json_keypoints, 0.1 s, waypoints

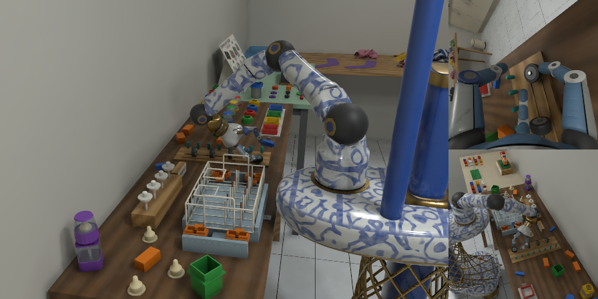R 357 -292 62, -66 -43 -62, 52 34 -78, 60, tips 0 -38 146, 33 19 146, -33 19 147. Base. Camera 122 1087 686, 22 -89 -41, -97 -24 -1
{"arm": {"points": [436.3, -241.2, 136.8, 336.5, -305.9, 93.6, 378.0, -278.6, 30.9], "thumb": [0.0, -38.0, 146.4], "index": [33.2, 18.7, 146.3], "middle": [-32.6, 19.2, 146.8]}, "base": [0.0, 0.0, 0.000]}

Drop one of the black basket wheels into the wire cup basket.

{"arm": {"points": [420.9, -251.4, 121.3, 321.3, -316.1, 77.8, 362.9, -288.6, 15.2], "index": [33.1, 19.1, 146.0], "middle": [-33.1, 19.0, 146.0]}, "base": [0.9, 0.1, 0.000]}
